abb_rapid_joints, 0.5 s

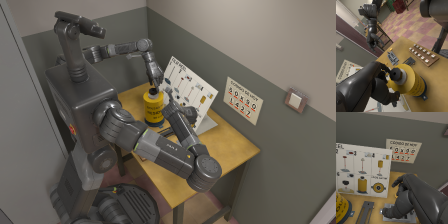R joints 54 58 -71 138 29 -73 108, 393 -133 212, 14 47 -87, 95 -31 -1, 44, tips 15 7 125, 15 87 126, 7 43 74, -10 40 66, -21 39 59. L joints 59 47 -55 103 99 -80 -51, 407 144 227, 4 0 -100, 15 99 0, 36, tips 15 -18 124, 14 -96 124, 6 -44 74, -10 -41 66, -22 -39 60. Torso joints 381. Base. Camera -234 -826 1097, 45 59 -67, 80 -61 0
T_ROB_R: MoveAbsJ [54.1,58.3,-70.9,137.8,28.6,-72.8,108.1], vmax, fine, tool0;
T_ROB_R: g_MoveTo 43.8;
T_ROB_R: Set_thumb [15.2,6.5,124.5];
T_ROB_R: Set_index [15.1,87.2,125.7];
T_ROB_R: Set_middle [6.6,43.4,73.7];
T_ROB_R: Set_ring [-9.6,40.1,66.0];
T_ROB_R: Set_little [-21.0,39.2,59.5];
T_ROB_L: MoveAbsJ [59.0,46.7,-54.8,103.5,98.8,-80.0,-50.5], vmax, fine, tool0;
T_ROB_L: g_MoveTo 36.5;
T_ROB_L: Set_thumb [15.2,-18.3,124.2];
T_ROB_L: Set_index [13.8,-95.9,124.5];
T_ROB_L: Set_middle [6.2,-43.6,74.2];
T_ROB_L: Set_ring [-10.1,-40.6,65.6];
T_ROB_L: Set_little [-21.7,-38.6,59.7];
Set_torso [380.6];
Set_base [0.0,0.0,0.0];

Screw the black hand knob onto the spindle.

T_ROB_R: MoveAbsJ [54.1,58.2,-71.0,137.9,28.5,-73.1,108.1], vmax, fine, tool0;
T_ROB_R: g_MoveTo 44.2;
T_ROB_R: Set_thumb [15.2,6.6,124.5];
T_ROB_R: Set_index [15.1,87.4,125.7];
T_ROB_R: Set_middle [6.6,43.4,73.8];
T_ROB_R: Set_ring [-9.7,40.4,65.3];
T_ROB_R: Set_little [-20.7,39.2,59.1];
T_ROB_L: MoveAbsJ [58.9,46.9,-54.7,103.6,98.9,-80.1,-50.8], vmax, fine, tool0;
T_ROB_L: g_MoveTo 16.7;
T_ROB_L: Set_thumb [15.2,-18.4,124.2];
T_ROB_L: Set_index [16.8,-67.1,124.1];
T_ROB_L: Set_middle [6.2,-43.6,74.3];
T_ROB_L: Set_little [-21.5,-38.6,59.8];
Set_base [0.2,-0.1,0.0];
